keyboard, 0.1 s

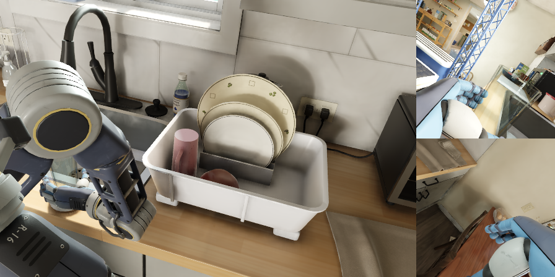R -84 290 147, 0 100 0, 96 0 -28, 81, tips 13 -10 103, 18 89 104, 3 90 105, -11 90 102. L -283 521 591, -46 10 88, 89 0 46, 71, tips 12 3 104, 18 -81 105, 3 -81 105, -10 -81 102. Camera 598, 5 54 84, 100 -10 0

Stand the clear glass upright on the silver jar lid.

L> d3 r1 s6 z9
